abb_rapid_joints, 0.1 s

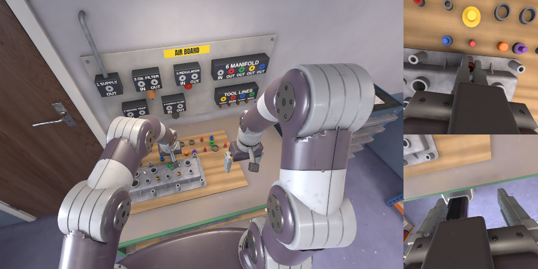R joints 10 5 19 125 0 31 -10, 338 -238 251, 0 0 -100, 0 -100 0, 94. L joints -23 53 20 73 -16 19 34, 552 2 85, 27 -2 -96, -5 -100 0, 11. Torso joints 777. Base. Camera 18 -19 849, 63 -15 -76, -23 -97 0
T_ROB_R: MoveAbsJ [10.0,5.3,19.1,124.6,0.0,31.1,-10.1], vmax, fine, tool0;
T_ROB_R: g_MoveTo 94.0;
T_ROB_L: MoveAbsJ [-23.0,53.4,19.9,73.2,-15.8,19.2,34.1], vmax, fine, tool0;
T_ROB_L: g_MoveTo 10.5;
Set_torso [777.3];
Set_base [0.0,0.0,0.0];

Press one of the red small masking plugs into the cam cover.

T_ROB_R: MoveAbsJ [10.0,5.6,19.0,124.2,0.0,31.3,-10.1], vmax, fine, tool0;
T_ROB_L: MoveAbsJ [-22.9,55.8,20.0,71.5,-16.1,18.6,34.4], vmax, fine, tool0;
T_ROB_L: g_MoveTo 0.0;
Set_base [-0.1,0.2,0.0];
